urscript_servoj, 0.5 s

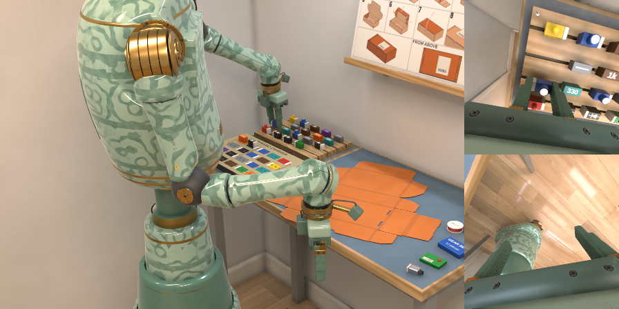R joints 6 -2 14 100 130 130 119, 362 -308 58, 0 0 -100, 0 -100 0, 110. L joints -4 63 -19 74 83 -65 50, 301 585 27, 8 6 -100, 61 -79 0, 31. Torso joints 478. Base. Camera 248 -1554 927, -5 90 -43, 100 2 -7
servoj([0.1056, -0.0292, 0.2380, 1.7459, 2.2747, 2.2712, 2.0734]) # right
rq_move(0) # right
servoj([-0.0700, 1.1069, -0.3315, 1.2928, 1.4422, -1.1329, 0.8712]) # left
rq_move(184) # left
set_torso([0.478])
set_base([0.000, 0.000, 0.0000])

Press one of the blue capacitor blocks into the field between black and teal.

servoj([0.1056, -0.0284, 0.2374, 1.7472, 2.2741, 2.2734, 2.0726]) # right
servoj([-0.2592, 1.2540, -0.3009, 1.6380, 1.3842, -1.1145, 1.1876]) # left
rq_move(253) # left
set_base([0.000, 0.000, -0.0003])
